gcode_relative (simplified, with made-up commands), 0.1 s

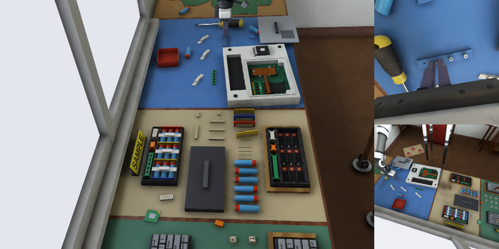R 828 -257 790, 0 0 -100, 1 100 0, 8. Base. Camera 813 1228 1679, 11 -71 -69, -99 -7 -8

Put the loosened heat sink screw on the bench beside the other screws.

G91 G1 X0.5 Y0.5 Z-1.1 A0.0 B0.0 C0.0 S0.2
